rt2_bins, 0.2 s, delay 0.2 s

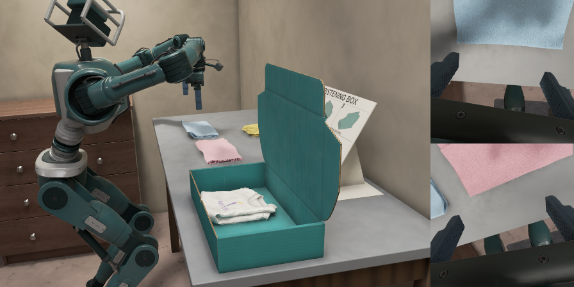R 417 -96 189, 1 1 -100, -18 -98 -2, 105. L 417 218 190, 2 1 -100, -17 -98 -2, 105. Base. Camera 152 -1611 497, 20 94 -29, 97 -22 -4

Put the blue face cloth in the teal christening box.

0 128 122 128 127 128 136 11 128 125 129 128 129 135 12 128 128 128
